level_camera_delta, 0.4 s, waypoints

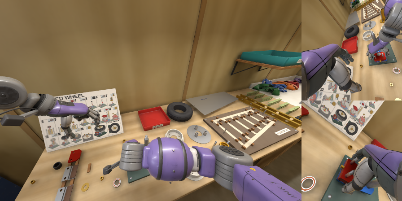R -95 501 260, 4 100 0, -31 2 95, 74, tips 15 2 124, 24 91 125, 6 91 125, -10 40 63. L -256 306 269, 0 100 0, -72 0 -69, 69, tips 15 -4 124, 24 -89 125, 7 -89 126, -10 -40 66. Base. Head 1 33. Camera 1373, 0 54 84, 100 0 0

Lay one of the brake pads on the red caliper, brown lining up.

R500490500500499501501t500500500m500500500r500500503 L506504500500507503499t500499500i500500500m500500500r500500500 B500500500 E501499
